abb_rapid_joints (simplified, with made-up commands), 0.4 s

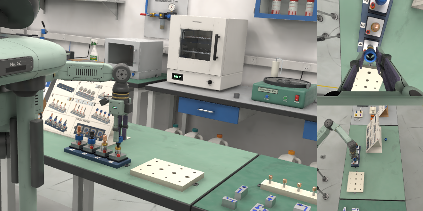R joints -40 112 84 104 67 90 -152, 680 -126 111, -1 0 -100, 100 -5 -1, 30. Torso joints 606. Base. Camera -709 -738 584, 93 31 -22, 33 -94 7
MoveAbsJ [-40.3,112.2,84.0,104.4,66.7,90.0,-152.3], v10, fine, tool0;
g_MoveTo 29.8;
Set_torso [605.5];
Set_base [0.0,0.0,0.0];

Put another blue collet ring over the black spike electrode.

MoveAbsJ [-40.3,111.5,84.9,105.1,67.6,89.1,-152.6], v30, fine, tool0;
g_MoveTo 21.3;
Set_base [-0.1,-0.1,0.0];
